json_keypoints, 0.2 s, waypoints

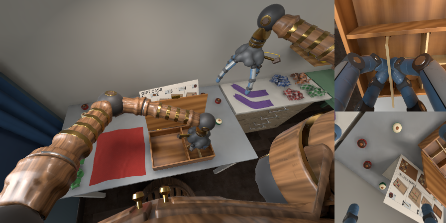R 584 -503 415, 0 0 -100, 0 100 0, 195, tips 0 -110 179, 109 0 179, 0 109 179, -109 0 179. L 355 -241 120, 0 -1 -100, 77 64 -1, 2, tips 0 10 176, 11 -3 173, 1 -11 177, -12 0 176. Base. Camera 107 -19 910, 55 -11 -83, -19 -98 0
{"right": {"points": [584.7, -503.1, 534.6, 584.4, -610.6, 414.4, 584.4, -395.2, 414.8], "thumb": [0.0, -109.6, 178.9], "index": [109.4, 0.0, 179.0], "middle": [0.0, 109.4, 179.0], "ring": [-109.4, 0.0, 179.0]}, "left": {"points": [354.9, -240.8, 240.1, 363.1, -234.5, 120.0, 346.1, -248.5, 120.2], "thumb": [0.0, 10.3, 176.5], "index": [11.3, -3.2, 172.8], "middle": [0.8, -11.5, 177.2], "ring": [-11.7, -0.1, 176.0]}, "base": [0.0, 0.0, 0.000]}

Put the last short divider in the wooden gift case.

{"right": {"points": [584.8, -503.3, 534.4, 584.5, -610.8, 414.3, 584.4, -395.4, 414.6]}, "left": {"points": [354.8, -240.5, 235.4, 362.1, -235.3, 115.3, 346.7, -248.1, 115.5], "thumb": [2.0, -0.9, 169.4], "index": [-18.2, -1.8, 147.4], "middle": [-10.1, 16.5, 157.1], "ring": [14.6, -12.9, 156.9]}, "base": [0.0, -0.1, 0.000]}
